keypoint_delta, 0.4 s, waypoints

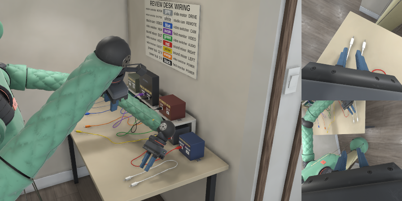R -128 345 810, -15 85 50, 51 50 -70, 30. L -40 820 1136, -51 73 -46, -66 0 75, 25. Base. Camera 890, -1 39 92, 100 1 0

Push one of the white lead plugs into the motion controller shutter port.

R499499501500500501500500501 L465547456489496514482496509 B500500500
